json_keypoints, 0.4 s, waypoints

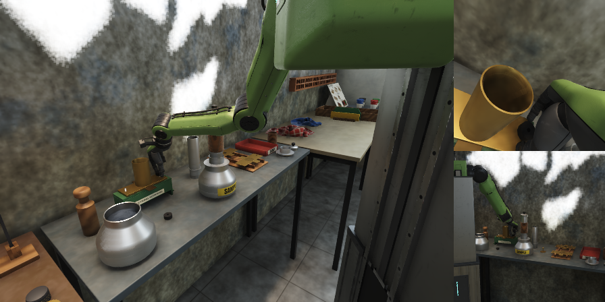R 499 -476 105, -5 -5 -100, 67 -75 0, 22, tips 15 21 125, 15 72 125, 6 43 74, -10 40 66. Base. Camera 170 320 480, 8 -94 -34, -100 -7 -2
{"arm": {"points": [504.5, -470.1, 224.7, 484.8, -460.1, 105.0, 512.5, -491.1, 105.0], "thumb": [15.0, 20.9, 124.7], "index": [15.3, 71.9, 125.1], "middle": [6.4, 43.2, 74.2], "ring": [-9.9, 40.4, 65.6]}, "base": [0.0, 0.0, 0.000]}

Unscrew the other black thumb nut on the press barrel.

{"arm": {"points": [476.5, -485.0, 223.0, 489.0, -457.2, 105.1, 505.5, -495.1, 105.2], "thumb": [14.8, 20.9, 124.7], "index": [15.3, 71.5, 125.1], "middle": [6.3, 43.3, 74.4], "ring": [-9.9, 40.5, 65.5]}}
